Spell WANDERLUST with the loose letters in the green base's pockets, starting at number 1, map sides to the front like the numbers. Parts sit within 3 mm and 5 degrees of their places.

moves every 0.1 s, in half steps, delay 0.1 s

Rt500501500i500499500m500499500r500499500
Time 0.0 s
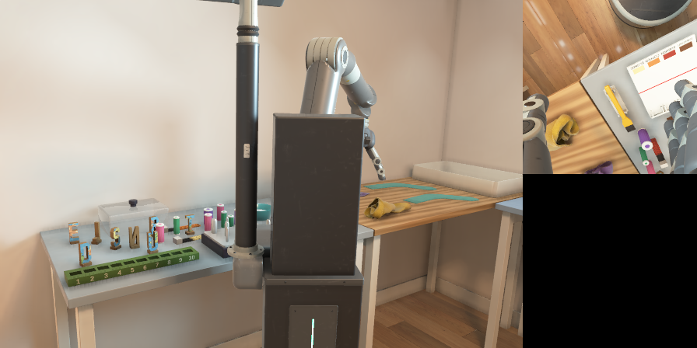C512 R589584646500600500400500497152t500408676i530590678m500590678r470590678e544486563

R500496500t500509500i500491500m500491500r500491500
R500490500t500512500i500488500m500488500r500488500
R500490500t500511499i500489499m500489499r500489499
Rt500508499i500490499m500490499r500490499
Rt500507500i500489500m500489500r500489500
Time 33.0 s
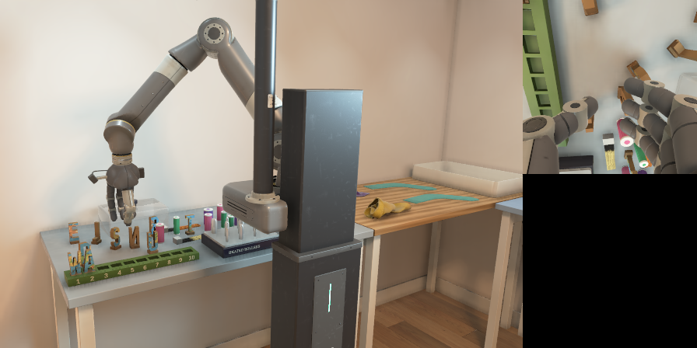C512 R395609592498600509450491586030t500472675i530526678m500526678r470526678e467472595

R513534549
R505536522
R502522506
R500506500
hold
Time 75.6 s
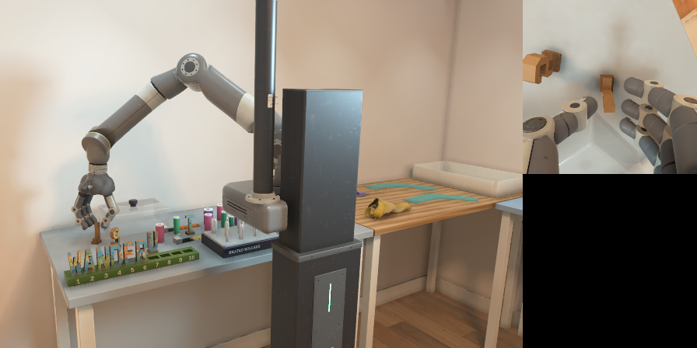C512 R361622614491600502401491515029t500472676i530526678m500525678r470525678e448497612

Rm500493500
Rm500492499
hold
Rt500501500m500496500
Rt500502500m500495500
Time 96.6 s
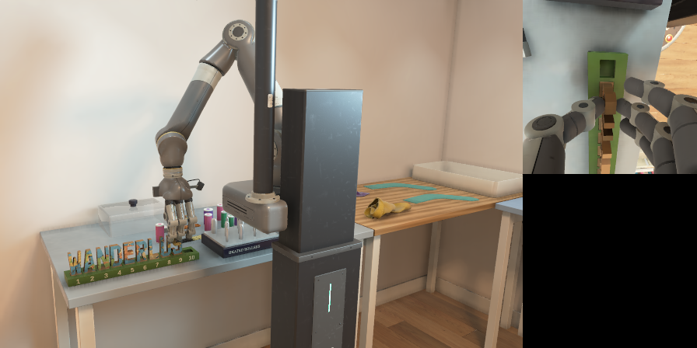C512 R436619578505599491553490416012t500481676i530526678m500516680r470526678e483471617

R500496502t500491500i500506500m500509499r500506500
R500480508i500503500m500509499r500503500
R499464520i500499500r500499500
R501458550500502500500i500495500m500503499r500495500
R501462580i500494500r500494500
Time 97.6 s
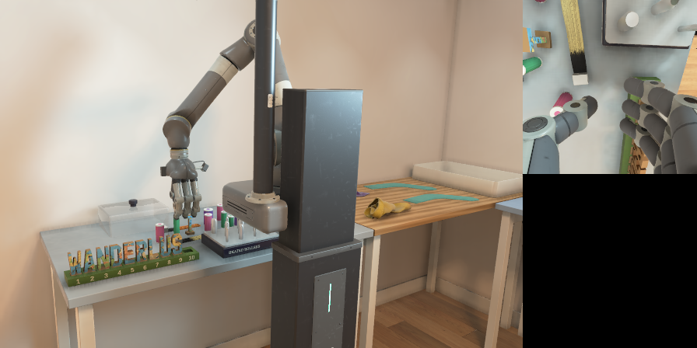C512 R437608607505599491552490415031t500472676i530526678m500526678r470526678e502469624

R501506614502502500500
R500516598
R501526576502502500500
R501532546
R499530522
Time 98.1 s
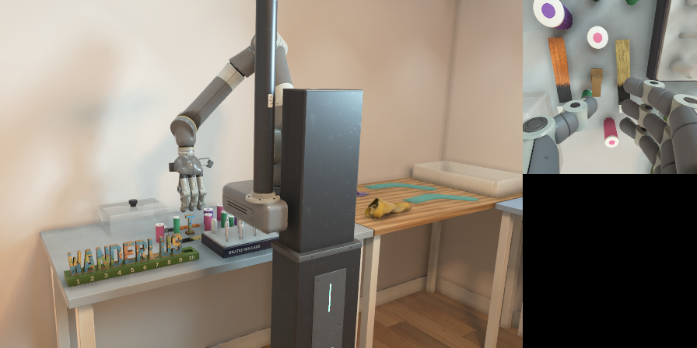C512 R437612635504600491550490414030t500472676i530526678m500525678r470525678e506475635

R500518506
R500506500
R500500500502500500500
hold
hold
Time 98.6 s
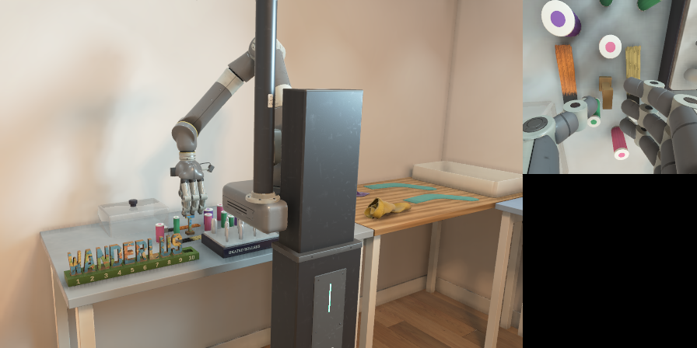C512 R437616638504600492550491414030t500472676i530526678m500525678r470525678e505478638

R500504500
R500510500
R500512500500502500500
R500512500
R500510500
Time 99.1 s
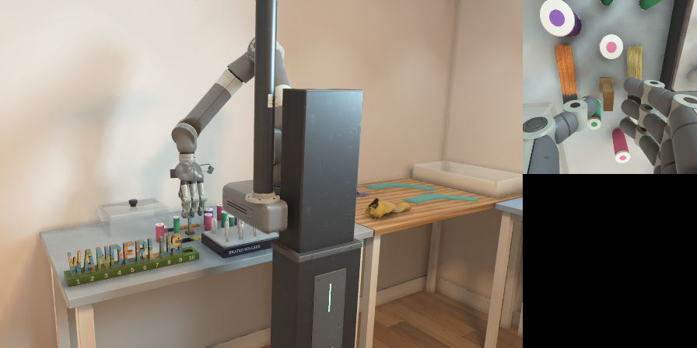C512 R437618638504600492549491413030t500472676i530526678m500525678r470525678e504479638

R500510500
R500510500
R500512500
R500512500
R500508500
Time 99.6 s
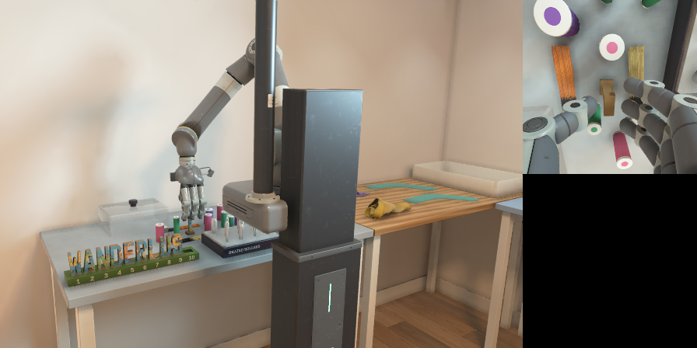C512 R437621638504600492549491413030t500472676i530526678m500525678r470525678e502480640

hold
hold
R500500500t500508499m500493500
Rt500512499m500494501
Rm500494501
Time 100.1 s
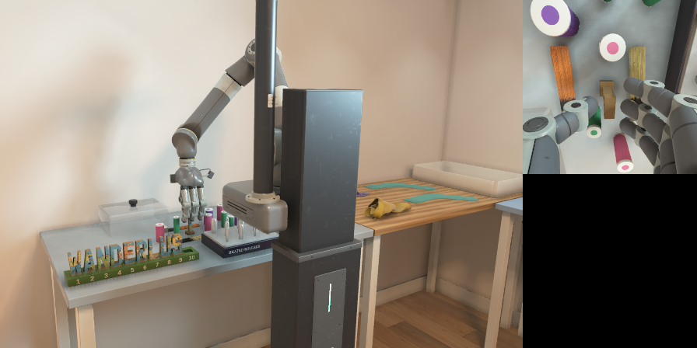C512 R437622638504600492549491413025t500475676i530526678m500522678r470525678e502481640

Rm500493500
Rt500503500m500493499
Rm500494499
Rm500492499
Rt500503500
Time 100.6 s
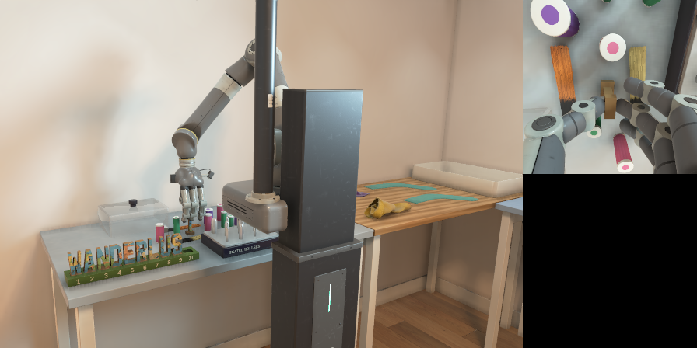C512 R437622638504600492549491413011t500482676i530526678m500516679r470525678e502481640

Rt500504500m500492499
Rt500506500m500491498
Rt500507499m500489497
R500502500t500508498m500488495
R500500500
R500482500
R500458496t500500498m500497498
R503430484t500501497m500496497
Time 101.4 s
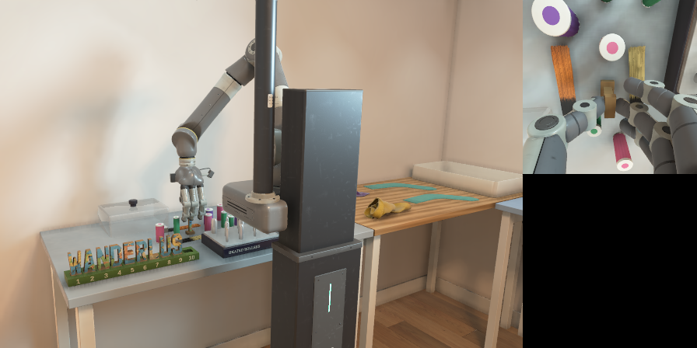C512 R437620638504600492549491413009t500483677i530526678m500515680r470525678e502480639

R506414468500498500500t500502496m500495497
R510418440t500504495m500493496
R513432415t500505496m500491496
R514456397498498500500t500507498m500489496
R517478389498496500500
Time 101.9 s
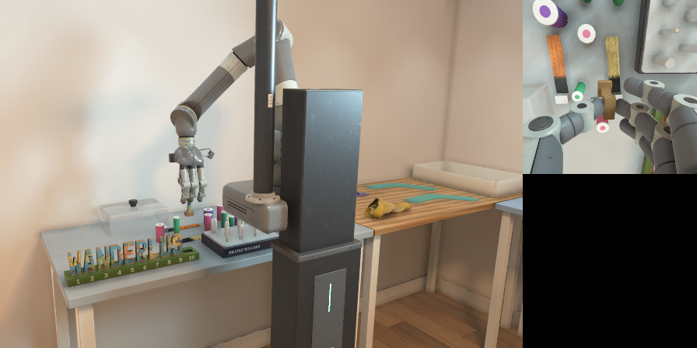C512 R439600626504600493550492414009t500482674i530526678m500514678r470525678e510466623

R517494385
R517508385
R517526389498498500500
R516540401
R512552427e451516523
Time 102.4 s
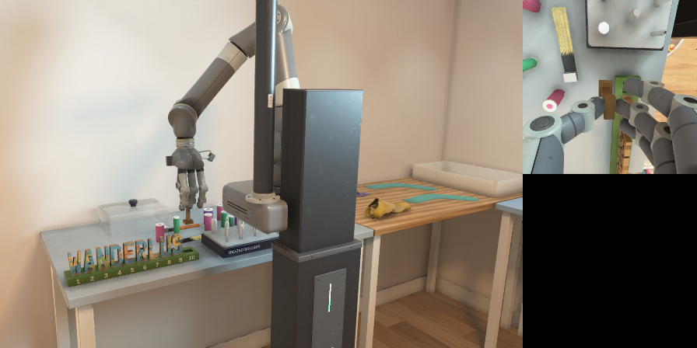C512 R443600595504600494552492415009t500482675i530525678m500514678r470525678e508460607

R507560450496498500500
R504554474
R503542488
R502522494
hold
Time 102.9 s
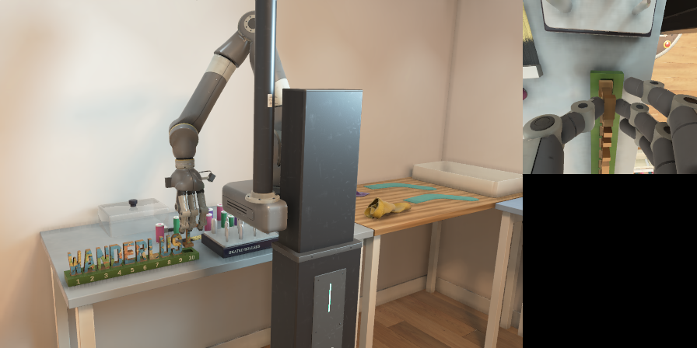C512 R445614583504600492553491416009t500482675i530526678m500514678r470525678e494465613

R500500500
hold
hold
R500502502498500498500
R498504502494500498500
R496508500
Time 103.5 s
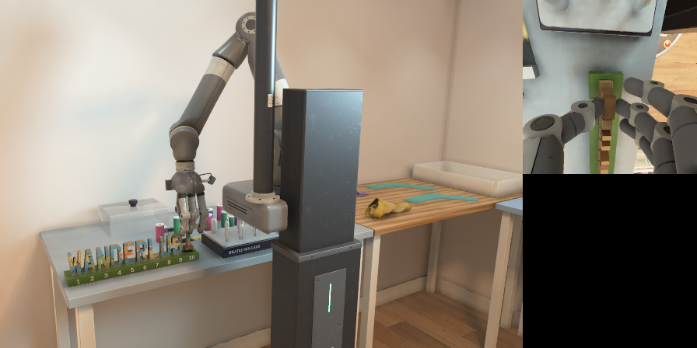C512 R445615583505600491553490416009t500482675i530526678m500514678r470525678e493466614

R498510498
R498510496
R500510500
R500510502
R500510500
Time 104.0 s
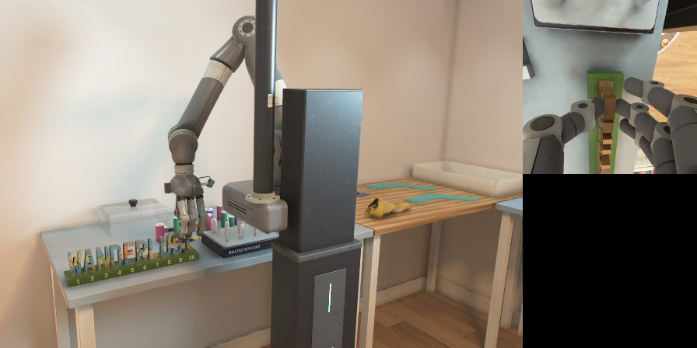C512 R444617582505599489553488416009t500482675i530526678m500514678r470525678e491468617

R500506500
R500502500
hold
hold
Rt500501501m500499500
Rt500501500m500499500
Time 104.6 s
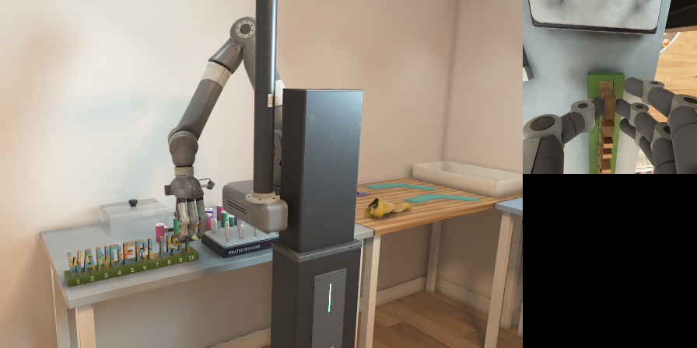C512 R444619582505599489553488416009t500482675i530526678m500514678r470525678e489469617

Rt500499500i500502500m500501500r500502500
Rt500497499i500503500m500502499r500503500
Rt500496499i500505500m500503499r500505500
Rt500490500i500507500m500510500r500507500
Rt500482501i500515500m500519500r500515500
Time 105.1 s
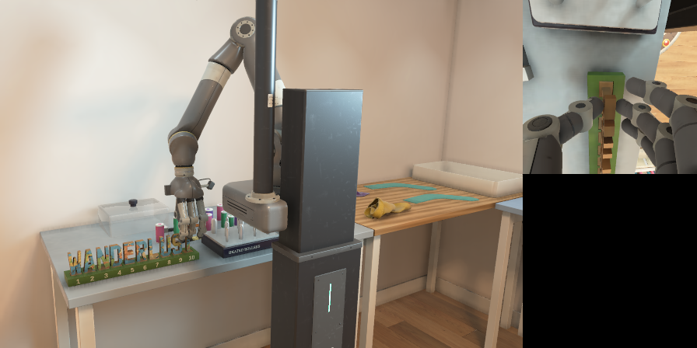C512 R444619582505599489553488416016t500479675i530529678m500518678r470529678e489469617

Rt500480501i500515500m500519500r500515500
Ri500509500m500515500r500509500
Ri500501500r500501500
Rm500504500
hold
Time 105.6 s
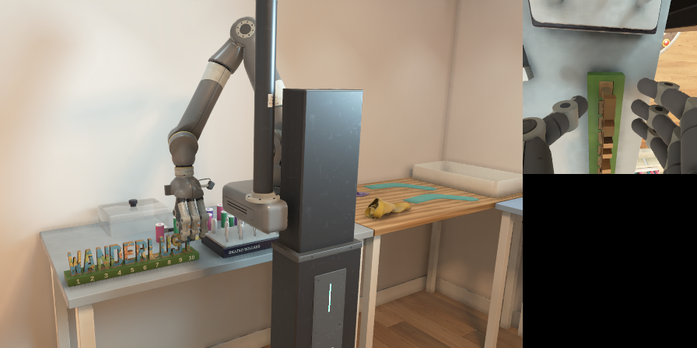C512 R444619582505599489553488416058t500458676i530542678m500539678r470542678e489469617

hold
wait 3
R500490500
R500468500
R500448500e549474477
R502434500e560468464
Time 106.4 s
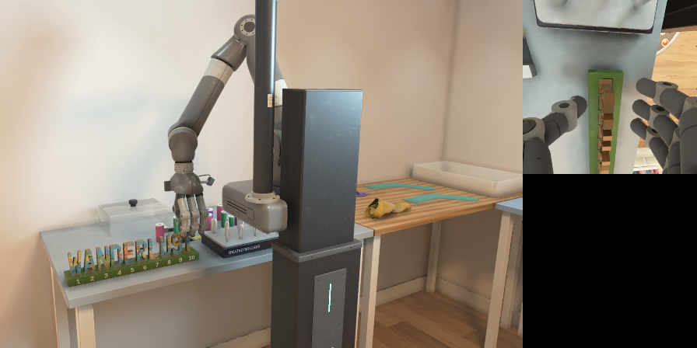C512 R444614582505599489553488416059t500458676i530541678m500540678r470541678e492467616

R500428500e567468458
R500432500e561474460
R500440500e550480463
R500446500e544484469
R500452500e539490478
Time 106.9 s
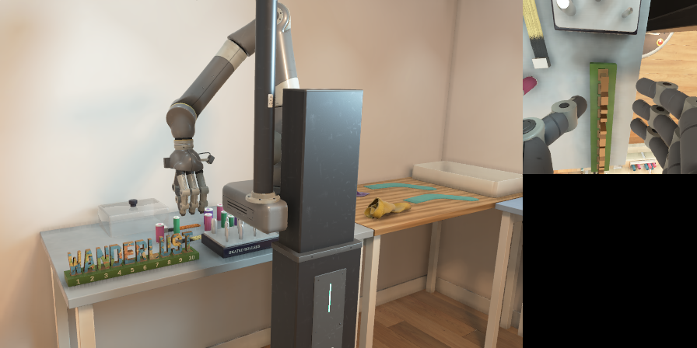C512 R444596582505599490553489416059t500458676i530541678m500540678r470541678e509459605

R502458502e535496492
R500472500e522500501
R500488500e508500502
hold
hold
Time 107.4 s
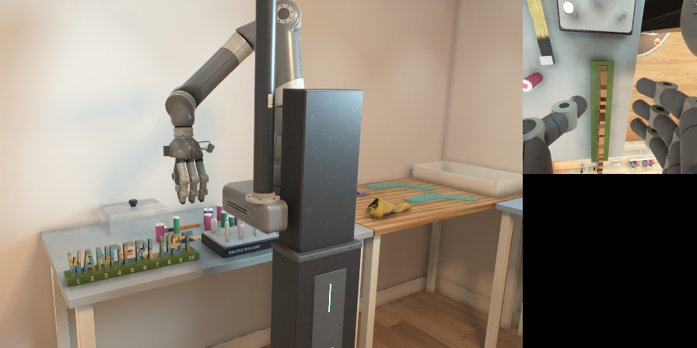C512 R444589582505599489553488416059t500458676i530541678m500540678r470541678e516458602

hold
hold
hold
hold
hold
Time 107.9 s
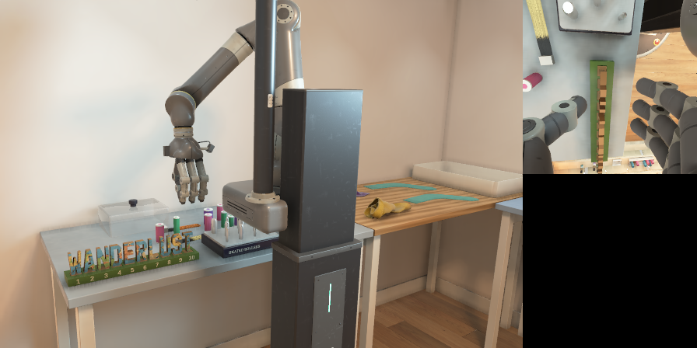C512 R444589582505599489553488416059t500458676i530541678m500540678r470541678e516458602

hold
hold
hold
hold
hold
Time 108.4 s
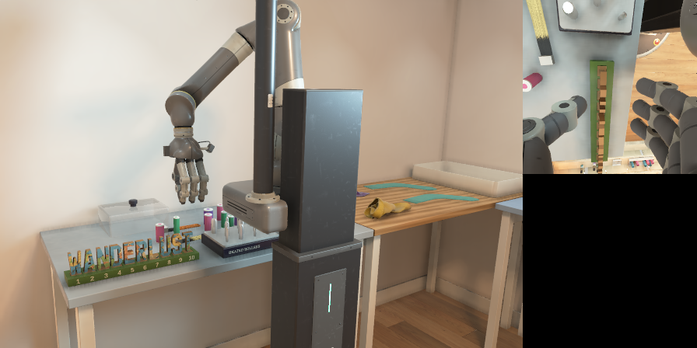C512 R444589582505599489553488416059t500458676i530541678m500540678r470541678e516458602

done
